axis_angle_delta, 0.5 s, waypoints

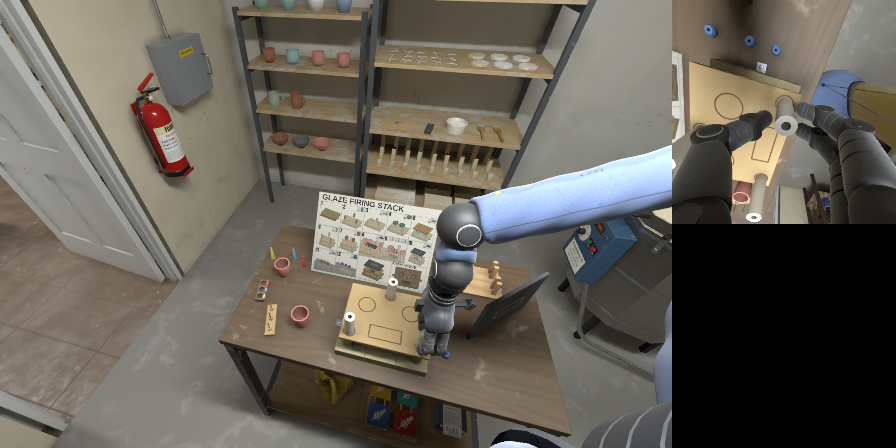R 432 -339 170, -1 1 -100, -96 27 1, 30, tips 0 -27 177, 15 25 178, -15 26 178. Base. Camera 136 -30 905, 71 -18 -68, -25 -97 0

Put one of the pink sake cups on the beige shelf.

position: 2.2 4.0 4.3; rotation: -0.60 0.80 -0.01 0.7; gripper: 6.3; thumb: 0.0 -1.7 0.0; index: 0.0 1.7 0.0; middle: 0.0 1.7 0.0
base: 0.0 0.0 0.0
